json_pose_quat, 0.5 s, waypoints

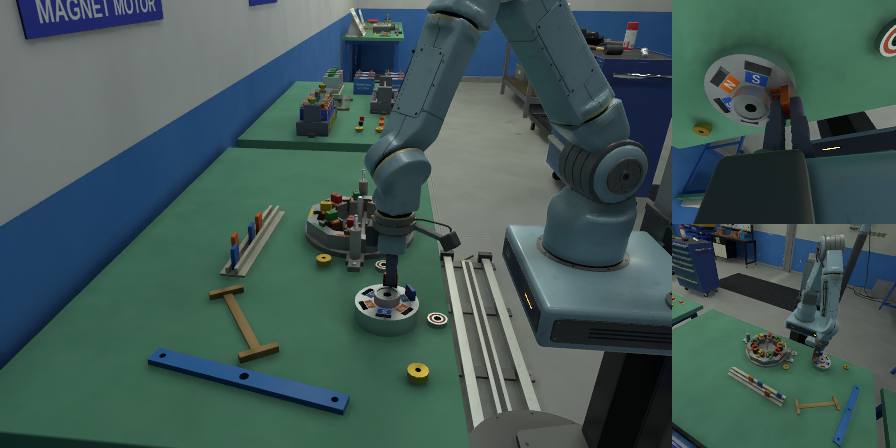R 431 185 58, 0 0 -100, -11 -99 0, 6. Base. Camera 450 920 498, 9 -90 -43, -99 -10 1
{"arm": {"position": [0.431, 0.185, 0.058], "rotation": [0.001, -0.998, 0.057, 0.001], "gripper": 0.006}, "base": [0.000, 0.000, 0.000]}

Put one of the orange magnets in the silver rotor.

{"arm": {"position": [0.431, 0.185, 0.048], "gripper": 0.000}}
